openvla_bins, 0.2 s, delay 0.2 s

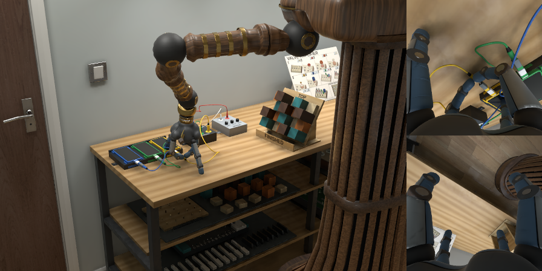R 890 -285 2313, 1 92 39, -93 16 -34, 195, tips 0 -110 179, 109 0 179, 0 109 179, -109 0 179. L -85 97 2099, -8 87 48, -79 24 -56, 2, tips 0 9 163, 127 0 172, 0 -12 164, -127 -1 172. Base. Camera 938, -1 -92 -39

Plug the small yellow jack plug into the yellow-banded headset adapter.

128 128 128 128 128 128 255 128 128 128 128 128 128 128 128 128 128 128 128 127 127 129 129 121 124 0 128 127 128 129 128 128 128 129 127 129 128 128 128 128 128
